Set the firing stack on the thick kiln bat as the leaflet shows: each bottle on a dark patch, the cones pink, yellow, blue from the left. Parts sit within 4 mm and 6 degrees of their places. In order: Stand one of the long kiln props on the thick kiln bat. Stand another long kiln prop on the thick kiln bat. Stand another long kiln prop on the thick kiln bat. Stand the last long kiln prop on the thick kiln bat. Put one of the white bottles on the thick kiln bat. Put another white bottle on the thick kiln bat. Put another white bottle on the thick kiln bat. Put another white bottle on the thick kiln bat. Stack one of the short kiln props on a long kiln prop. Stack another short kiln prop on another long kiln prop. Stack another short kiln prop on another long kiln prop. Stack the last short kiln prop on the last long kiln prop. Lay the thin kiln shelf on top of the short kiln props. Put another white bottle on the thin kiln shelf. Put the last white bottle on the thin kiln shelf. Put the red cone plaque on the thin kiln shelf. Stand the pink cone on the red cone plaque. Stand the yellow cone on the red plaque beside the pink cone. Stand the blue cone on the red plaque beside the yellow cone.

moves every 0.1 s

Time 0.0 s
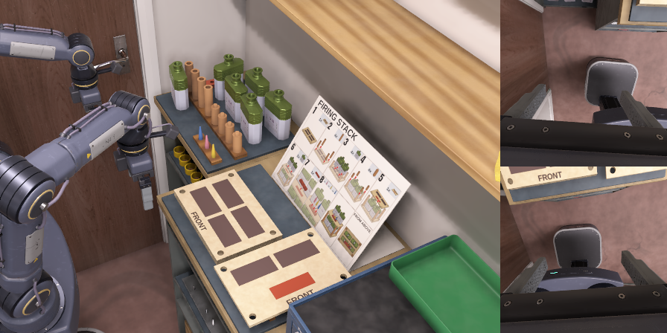C542 R445750501500600500540500408110e410681432 L400765585500600500540500408110e330682561

R499499499 L499499499
R499496499 L499496499
R499490499e500491500 L499490499e500491500
R499482499e500482500 L499482499e500482500
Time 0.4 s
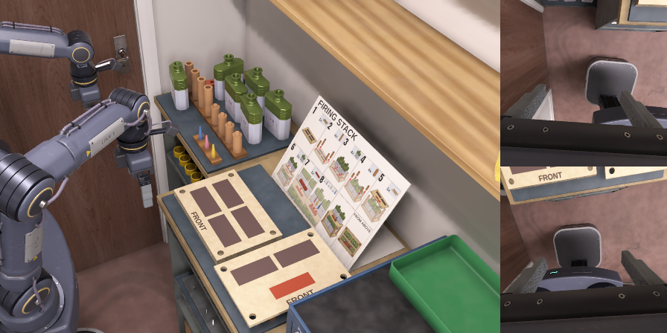C542 R445746501500600500540500408110e410680432 L400762585500600500540500408110e330681561

R499478499e500478500 L499478499e500478500
R499480499e500479500 L499480499e501478500
R499486500e500484500 L499486500e501484500
hold
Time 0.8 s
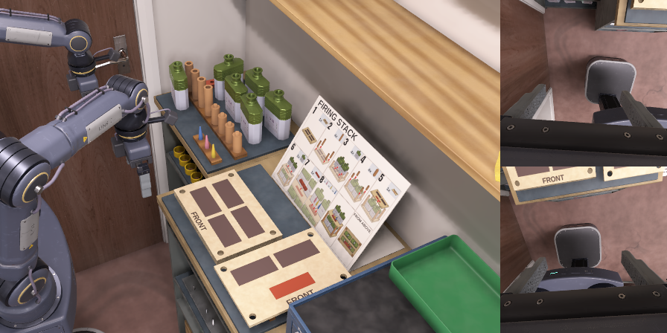C542 R445740501500600500540500408110e410671432 L400755585500600500540500408110e330672561

R499499499 L499499499
hold
hold
hold
R502497493501496498500
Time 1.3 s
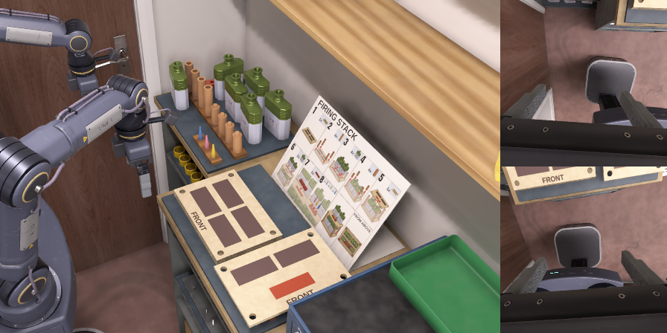C542 R445740501500600500540500408110e410671432 L400755585500600500540500408110e330672561

R505495486502491496500
R507493479503487495500
R509492476503485495500
R510491474504483494500
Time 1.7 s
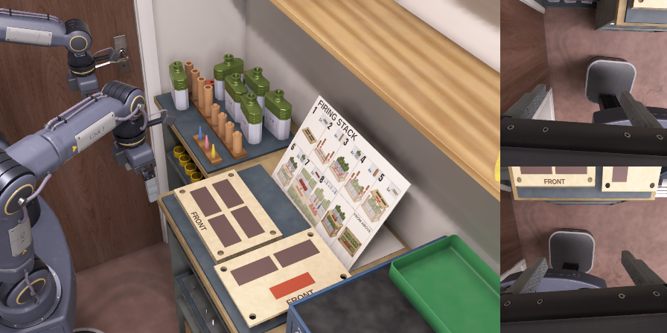C542 R448737494506600504556500417110e404671425 L400755585500600500540500408110e330672561

R510491474504483494500
R509490475504484495500
R509490475505484495500
R509491476505483495500
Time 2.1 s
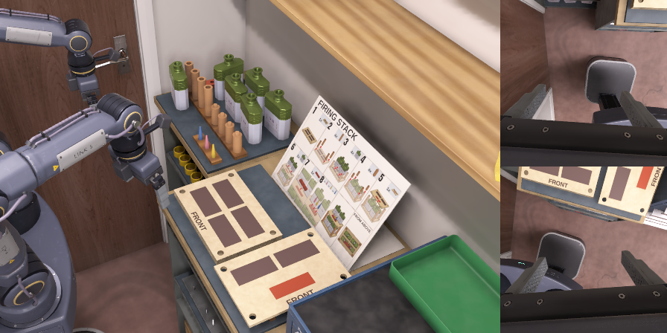C542 R452734484511599512573500431110e395672415 L400755585500600500540500408110e330672561

R509491475505483495500
R509491475505483496500
R508490476506483497500
R508490476506484497500
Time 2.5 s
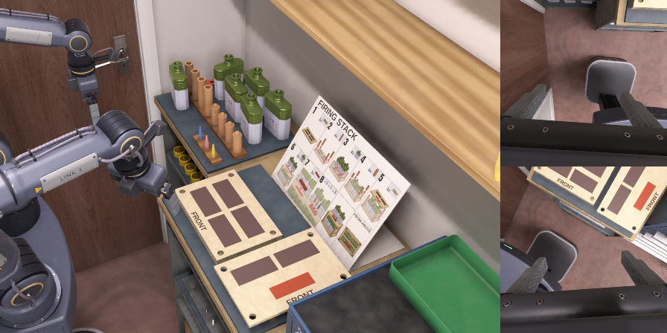C542 R457729472512596525589500455110e387674410 L400755584500600500540500408110e330672561

R508491476506484497500
R508491475507483497500
R508491475507483498500
R507490475507483498500
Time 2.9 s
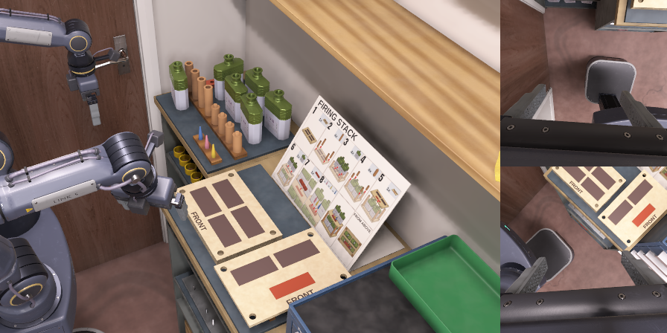C542 R460726463509593536597500476110e384675408 L400755584500600500540500408110e330672561

R507491477506483499500
R507491476506483499500
R507491476506484500500
R506491476506484501500
